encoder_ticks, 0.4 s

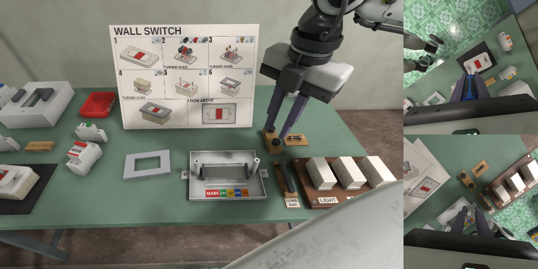R joints 120 74 -103 126 -74 98 123, 340 -311 147, 0 0 -100, -95 -32 0, 26. L joints 117 41 -113 78 -70 90 -15, 534 283 164, 0 0 -100, 75 67 0, 25. Torso joints 338. Base. Head -25 48. Camera 141 -33 456, 61 -28 -74, -42 -91 0
3409,2890,874,3481,1201,3158,3449,26,3376,2515,765,2935,1257,3072,1874,25,338,0,0,2048,1766,2595

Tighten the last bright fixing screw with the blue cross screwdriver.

3407,2891,872,3483,1199,3156,3449,26,3407,2501,693,2883,1299,3048,2360,0,340,0,0,2048,1767,2595
